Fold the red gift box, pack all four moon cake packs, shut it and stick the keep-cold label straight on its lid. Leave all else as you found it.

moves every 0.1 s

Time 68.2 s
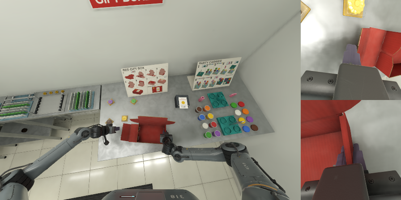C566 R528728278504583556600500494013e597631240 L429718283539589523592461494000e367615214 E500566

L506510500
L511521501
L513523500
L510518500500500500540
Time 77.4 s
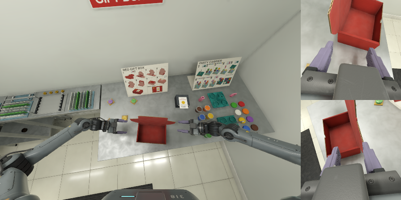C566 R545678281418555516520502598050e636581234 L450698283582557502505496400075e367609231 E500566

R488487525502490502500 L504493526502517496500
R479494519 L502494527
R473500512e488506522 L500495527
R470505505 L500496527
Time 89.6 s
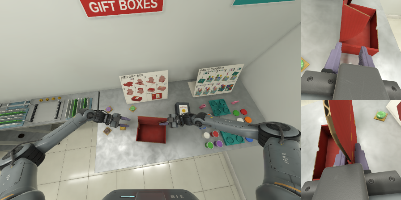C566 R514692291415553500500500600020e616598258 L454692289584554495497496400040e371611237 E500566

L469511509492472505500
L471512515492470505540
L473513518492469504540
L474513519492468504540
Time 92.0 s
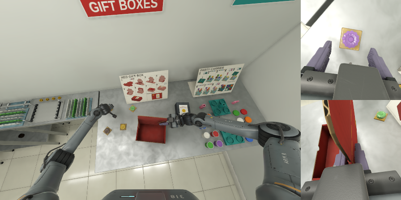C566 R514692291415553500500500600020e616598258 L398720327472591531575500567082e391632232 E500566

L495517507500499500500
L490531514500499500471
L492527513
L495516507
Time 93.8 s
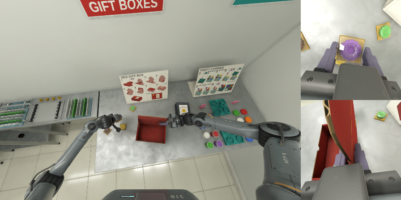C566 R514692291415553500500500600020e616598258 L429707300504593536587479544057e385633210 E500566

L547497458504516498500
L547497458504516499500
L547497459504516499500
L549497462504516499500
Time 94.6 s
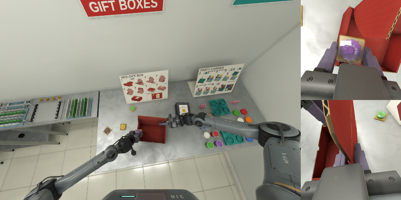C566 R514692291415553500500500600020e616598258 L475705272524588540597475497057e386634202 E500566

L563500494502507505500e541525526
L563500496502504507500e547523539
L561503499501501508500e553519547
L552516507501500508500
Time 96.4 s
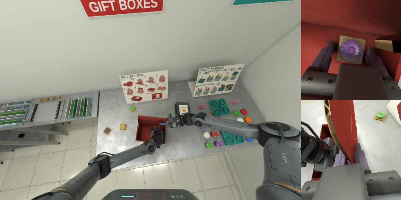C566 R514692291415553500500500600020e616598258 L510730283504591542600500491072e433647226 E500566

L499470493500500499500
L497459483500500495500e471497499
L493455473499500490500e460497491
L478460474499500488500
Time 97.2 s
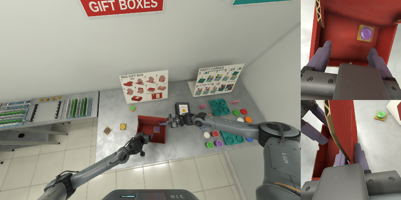C566 R514692290415553500500500600020e616598258 L485705271527588540596475490082e396640206 E500566

L439500506502508498500e450469487
L443503513503510499500e458469500
L449506524503511500500
L462510538503512500500
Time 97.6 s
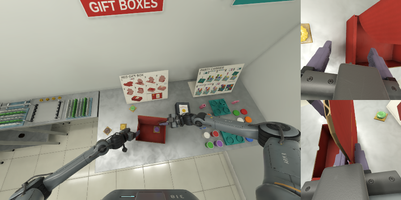C566 R514692290415553500500500600020e616598258 L461707279534586539593475474082e378627205 E500566

L476513551503512500500
L485515557502512503500
L489515558503511507500
L490515558503511510500
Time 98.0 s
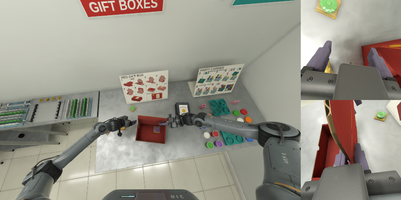C566 R514692291415553501500500600020e616598258 L454714304535586537588482457082e382629220 E500566

L489515557502512512500
L489514558502512513500
L490513553502511512500
L494508532501507508500
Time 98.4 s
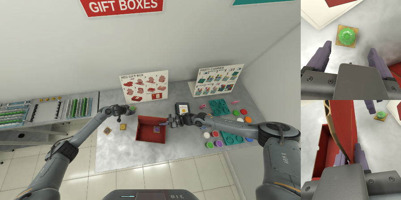C566 R514692291416553501500500600020e616598258 L450720328526590534581499442082e394630241 E500566

L497503510
hold
hold
hold
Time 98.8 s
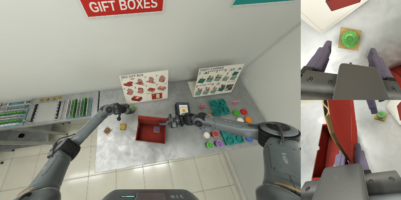C566 R514692291415553500500500600020e616598258 L450720328525591534581500441082e396630244 E500566

L504516508
L508531514500500500471
L510527512
L505516506
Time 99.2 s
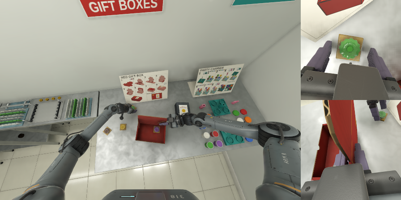C566 R514692291416554501500500600020e616598258 L453730333525591534581500441074e405631249 E500566

L500507502
hold
L500501500
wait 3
L502479489500500494500e476497488
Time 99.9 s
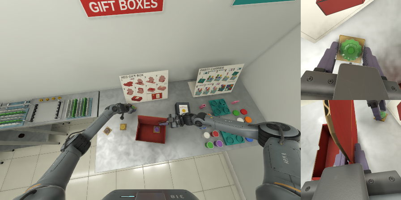C566 R514692291415553500500500600020e616598258 L453731333525591534581500441057e406631250 E500566

L503457476499499489500
L501452466498496487500
L505457460498493487500
L508470452497490489500
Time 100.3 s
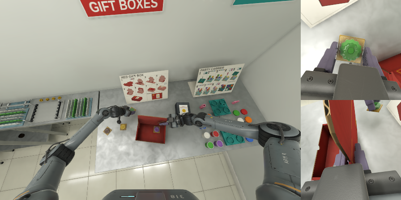C566 R514692291415553500500500600020e616598258 L454712320538586534583485446057e389629235 E500566

L508482446496487491500
L508490442496486494500
L508494441497487498500
L509495441497487500500e486493461
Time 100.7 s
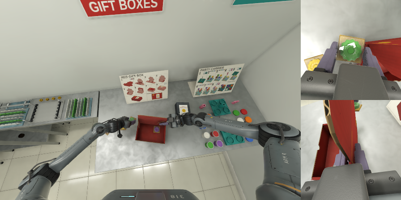C566 R514692291415553500500500600020e616598258 L457707295538585537590475465057e380628215 E500566

L513495443496486500500
L526496454496486500500
L541498465497487501500
L553500481499491504500
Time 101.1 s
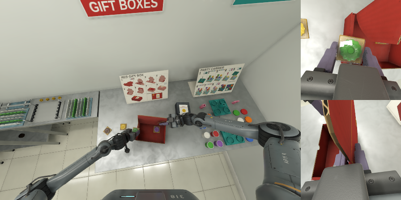C566 R514692290415553500500500600020e616598258 L469705274529587540596474486057e383631202 E500566

L556504494500495507500e546531515
L548517508500498510500e548527534
L535532518501499512500
L519542526502500512500
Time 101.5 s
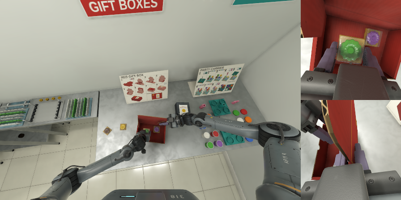C566 R514692290415553500500500600020e616598258 L488711275517590540598486490057e403643213 E500566

L507545528502500512500
L500535519501500508500
L499522508500500502515
L498513501
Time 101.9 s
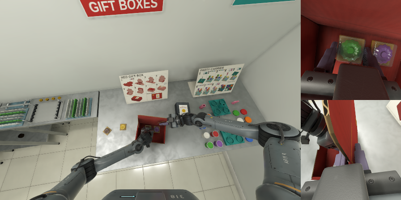C566 R514692291416554500500500600020e616598258 L491729285504591542600500490057e415646221 E500566

L499507500
hold
hold
hold
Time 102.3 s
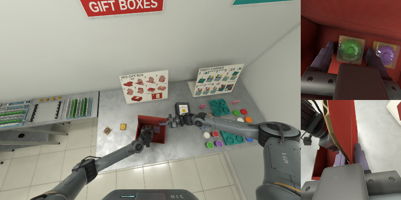C566 R514692291415553500500500600020e616598258 L491730285505591542600500490072e416646221 E500566

hold
hold
hold
L500485497
L500470493500500499500
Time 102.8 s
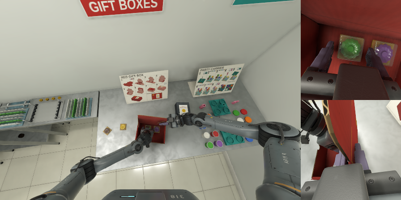C566 R514692291415553500500500600020e616598258 L491726284505590542600499490072e415645221 E500566

L498460483499500492500e472494484
L493456474498500485510e460491466
L478460474498500483500e454485454
L463468481498500485500e453478454
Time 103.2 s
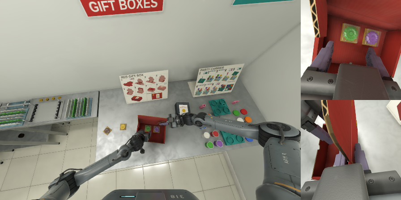C566 R514692290415553500500500600020e616598258 L484708274523589540597479490080e399641208 E500566

L450482492496499491500e460477467
L444495501493499497500e470480483
L443506508491498500500e478485498
L443513513490498502500
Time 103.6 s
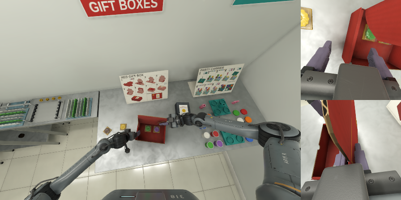C566 R514692290415553500500500600020e616598258 L464706274527591533596474494082e385633199 E500566

L445519518490498507500
L449523521491497512500
L452526523492497516500
L455525522493497518500
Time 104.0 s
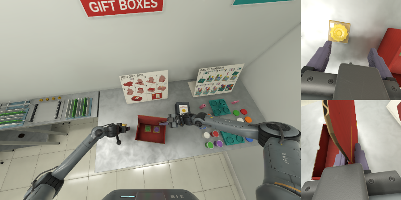C566 R514692291415553501500500600020e616598258 L438717284507598520600492501082e385633208 E500566

L472515514495498512500
hold
hold
hold
hold
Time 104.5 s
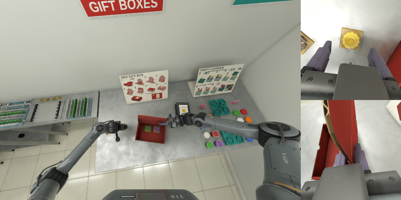C566 R514692291415553501500500600020e616598258 L434720286500599517600500503082e387634213 E500566

hold
hold
L501501500
hold
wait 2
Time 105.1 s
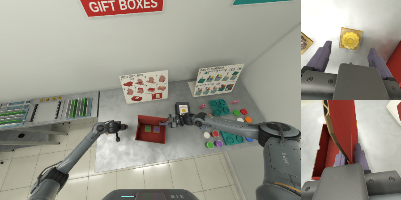C566 R514692291415553500500500600020e616598258 L434720286500599517600500503082e387634213 E500566

L500518504
L501534507500500500471
L501530506
L500517504
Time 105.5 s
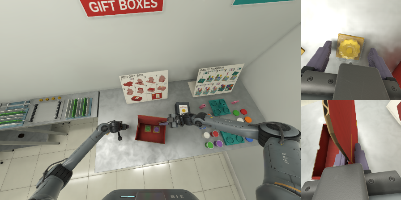C566 R514692291415553500500500600020e616598258 L434730289500599517600500503082e390636216 E500566

L499508501
hold
hold
hold
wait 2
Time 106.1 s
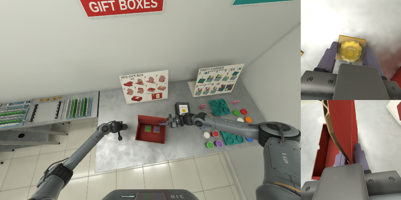C566 R514692291415553501500500600020e616598258 L434732289500599517600500503057e391636216 E500566

L506474497506499493500e482490486
L514448493511498486500e467480471
L521445486512500485500
L533454482512501486500
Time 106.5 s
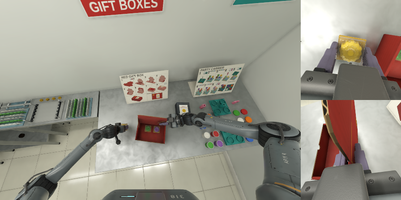C566 R514692291415553500500500600020e616598258 L442713285517593532598481502057e381630207 E500566

L545469476510502489500
L553482473508503493500
L558491476505504496500
L560495481502504499500
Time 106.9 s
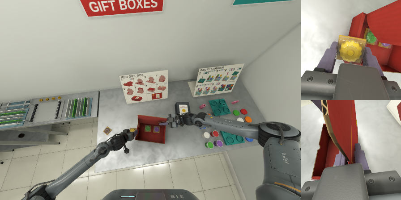C566 R514692291415553500500500600020e616598258 L465706274527588539596472495057e382630197 E500566

L562497486501504501500e533523505
L563499489501504501500e536523513
L562500491499503503500e542524520
L561502491496503507500e549524528
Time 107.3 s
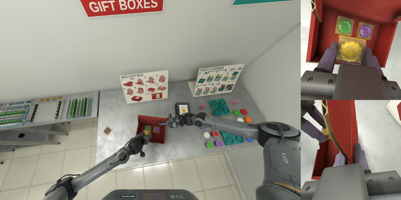C566 R514692291415553500500500600020e616598258 L492706269526589537597476490057e398641202 E500566

L557513491493503510500e556521532
L547528493490502513500e561516528
L527544496488502515500
L508553498488502515500
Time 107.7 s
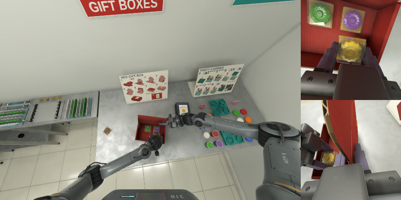C566 R514692291416554500500500600020e616598258 L509721267507597522599495489057e424648214 E500566

L498542499492501509500
L498524500497500503515
L498513499
L499507500
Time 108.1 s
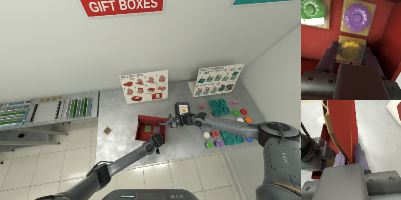C566 R514692291415553500500500600020e616598258 L508731267502599517599500489060e433649215 E500566

hold
hold
hold
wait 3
L500486500
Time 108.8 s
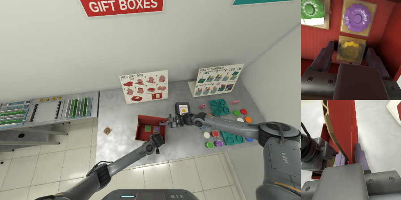C566 R514692291415553500500500600020e616598258 L508731267502598517599500489072e433649215 E500566

L500469500501500499500
L499456500505499494500
L494450501508499489500
L478457503510499488500
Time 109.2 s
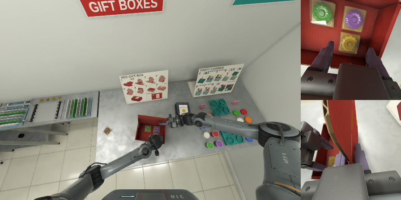C566 R514692291415553500500500600020e616598258 L507713267510597524599492489072e422648213 E500566

L461470506510498488510
L449485508509498489500e446484465
L444496508508499490500e450479463
L442500509506502493500e454476472
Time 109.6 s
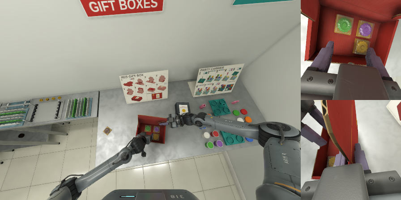C566 R514692291415553500500500600020e616598258 L487705270525590537597477489079e400641199 E500566

L442500509504504497500e458475484
L443501509503506500500e460474494
L443503507503508502500e460472501
L443507506503509502500
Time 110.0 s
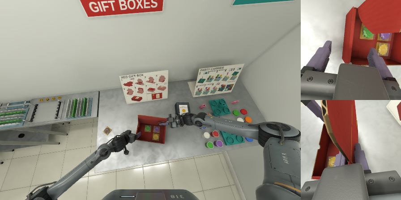C566 R514692290415553500500500600020e616598258 L462706274530587539595477479082e381629196 E500566

L444510505502510502500
L444512505502510503500
L444513504501509505500
L445513503498510508500
